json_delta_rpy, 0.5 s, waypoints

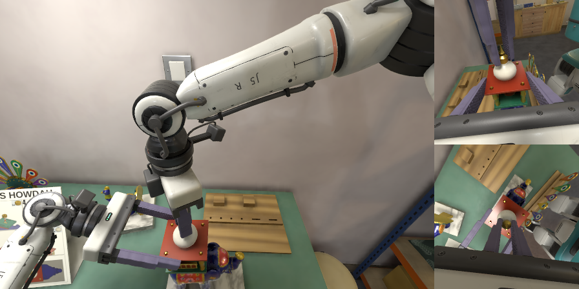R 391 -10 278, 0 0 -100, -98 -22 0, 21. L 395 8 221, -23 -88 -41, -97 25 0, 92. Base. Camera 155 -22 633, 80 -21 -56, -25 -97 0

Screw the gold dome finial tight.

{"right": {"position": {"x": 0.0, "y": 0.0, "z": -1.0}, "rotation": {"roll": 0.0, "pitch": 0.0, "yaw": 0.3}, "grip": 0.26}, "left": {"position": {"x": 0.1, "y": 0.0, "z": 0.0}, "grip": 0.64}, "base": {"forward": -0.1, "left": 0.0, "turn_left": 0.0}}
